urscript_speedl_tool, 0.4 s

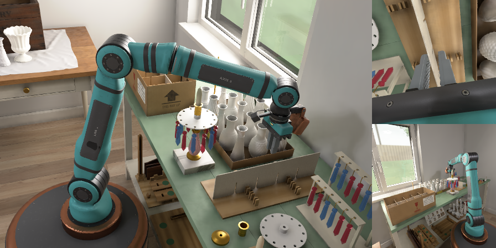R 350 787 1069, 0 100 0, -37 0 93, 16. Base. Camera 962, 3 55 83, 100 -6 0

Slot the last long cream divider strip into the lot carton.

speedl(in_tool([0.001, -0.012, 0.105, 0.00, 0.00, 0.00]), a=5)
rq_move(219)
set_base([0.000, 0.000, 0.000])
